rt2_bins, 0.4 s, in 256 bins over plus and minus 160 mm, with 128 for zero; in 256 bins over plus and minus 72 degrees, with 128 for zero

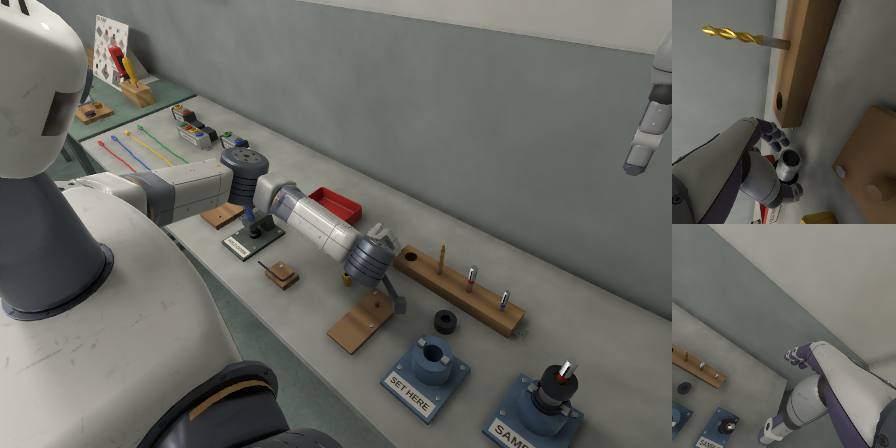R 488 -284 485, 0 0 -100, 100 0 0, 96, tips 15 -12 123, 21 106 124, 4 106 125, -13 107 122, -28 104 102. L 525 104 26, 7 66 -75, -99 11 0, 55, tips 15 -12 125, 24 -81 125, 6 -82 125, -10 -40 66, -21 -39 60. Camera 78 -309 674, 49 57 -66, 70 -71 -8

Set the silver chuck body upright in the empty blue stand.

0 128 128 128 128 128 128 0 128 128 128 128 128 128 128 128 128 128 128 128 128 128 128 128 128 128 128 128 128 145 128 122 128 128 135 128 128 135 128 128 128 128 128 128 128
